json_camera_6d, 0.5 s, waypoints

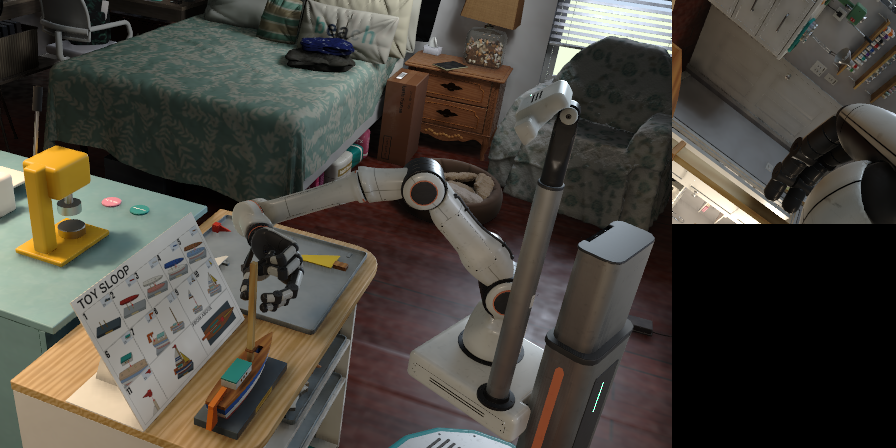R -163 150 1453, -33 43 -84, 93 28 -23, 22, tips 21 45 177, 34 88 179, 9 88 178, -14 58 89, -31 56 81. Base. Camera 1070, 9 -87 -48
{"arm": {"position": [-0.163, 0.150, 1.453], "rotation": [-0.140, 0.859, 0.492, 0.932, 0.281, -0.227], "gripper": 0.022, "thumb": [0.021, 0.045, 0.177], "index": [0.034, 0.088, 0.179], "middle": [0.009, 0.088, 0.178], "ring": [-0.014, 0.058, 0.089], "little": [-0.031, 0.056, 0.081]}, "base": [0.000, 0.000, 0.000]}

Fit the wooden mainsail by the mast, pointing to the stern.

{"arm": {"position": [-0.152, 0.137, 1.480], "rotation": [-0.139, 0.860, 0.492, 0.933, 0.280, -0.226], "gripper": 0.022, "thumb": [0.021, 0.045, 0.177], "index": [0.034, 0.088, 0.179], "middle": [0.009, 0.088, 0.178], "ring": [-0.014, 0.058, 0.092], "little": [-0.030, 0.055, 0.085]}, "base": [0.000, 0.000, 0.000]}
